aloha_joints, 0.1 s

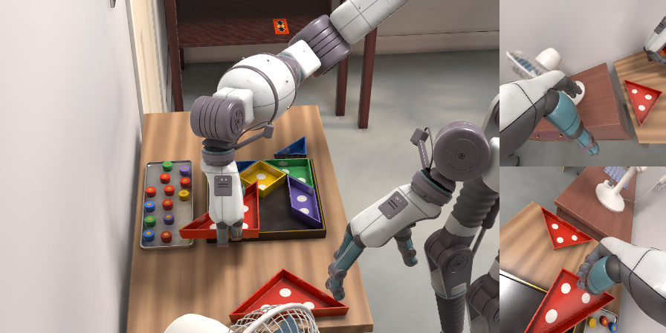R joints 51 18 -46 79 50 -83 -28, 701 -36 90, -11 -29 -95, 39 87 -31, 0, tips 22 49 153, 31 67 154, 7 68 154. L joints 34 61 -32 123 41 -75 45, 591 317 247, 0 0 -100, -100 0 0, 119, tips 21 13 152, 30 -130 154, 6 -130 154. Torso joints 568. Base. Camera 1117 1041 1132, -31 -73 -61, -91 40 -1
[0.586, 1.066, -0.559, 2.141, 0.719, -1.313, 0.792, 1.00, 0.021, 0.013, 0.152, 0.030, -0.130, 0.154, 0.006, -0.130, 0.154, 0.884, 0.315, -0.804, 1.376, 0.870, -1.453, -0.483, 0.00, 0.022, 0.049, 0.153, 0.031, 0.067, 0.154, 0.007, 0.068, 0.154, 0.568, 0.000, 0.000, 0.000]

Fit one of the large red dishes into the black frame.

[0.587, 1.065, -0.560, 2.141, 0.718, -1.315, 0.792, 1.00, 0.021, 0.013, 0.152, 0.030, -0.130, 0.154, 0.006, -0.130, 0.154, 0.881, 0.379, -0.819, 1.412, 0.998, -1.504, -0.743, 0.00, 0.024, 0.073, 0.143, 0.029, 0.052, 0.148, 0.007, 0.059, 0.151, 0.568, 0.000, 0.000, 0.000]
